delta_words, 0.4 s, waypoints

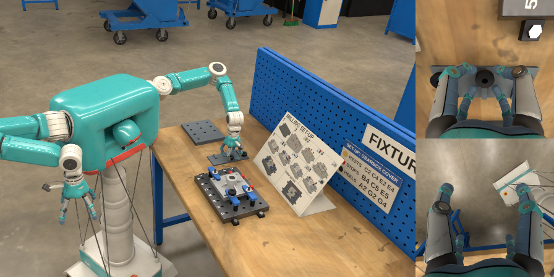R -388 912 968, -1 100 1, 49 0 87, 126, tips 0 -73 123, 72 0 123, 0 72 123, -72 0 123. L 180 1053 1539, 0 100 -1, -35 -1 -94, 44, tips 0 29 123, 28 0 123, 0 -29 123, -29 0 122. Base. Camera 1079, 3 53 85, 100 -6 0

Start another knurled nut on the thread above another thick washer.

R right 0t500500500i500500500m500500500r500500500 L down 3 tipaway 0 close 3t500499500i499500500m500502501r501500501 B500500500
